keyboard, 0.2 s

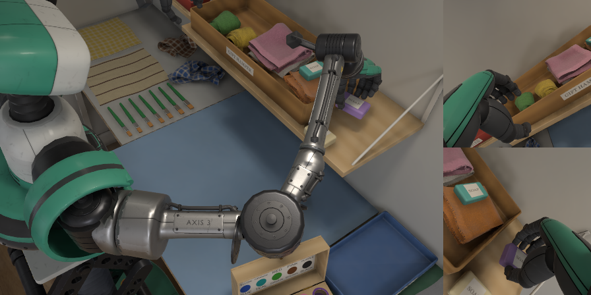R 283 624 706, 12 99 -3, 63 -5 78, 38, tips 15 22 124, 21 74 125, 4 75 125, -12 72 122, -27 71 109. L -80 571 970, 36 90 24, -75 43 -50, 49, tips 15 -15 124, 21 -79 125, 4 -79 126, -13 -80 121, -28 -82 109. Base. Camera 1092, 1 75 67, 100 -1 0

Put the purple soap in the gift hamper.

R> r15 w11 e2 x14
